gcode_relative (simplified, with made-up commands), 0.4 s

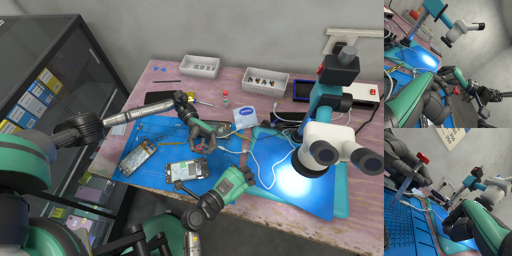R 514 85 49, 61 10 -79, 76 24 61, 0, tips 14 39 124, 21 48 125, 4 50 125, -12 51 122, -28 53 109. L 430 187 95, -60 -79 -14, -80 60 2, 0, tips 17 -37 106, 19 -54 107, 6 -46 62, -10 -43 56, -22 -42 51. Camera 362 -77 694, 13 52 -84, 88 -45 -15

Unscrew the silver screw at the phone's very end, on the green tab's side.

T1 G91 G1 X0.0 Y0.0 Z0.0 A0.0 B0.0 C0.0 S0.2
T2 G91 G1 X-3.2 Y2.3 Z-0.3 A-0.3 B0.2 C-13.9 S0.6
T2 M100 (thumb) 1.4 -0.4 0.0
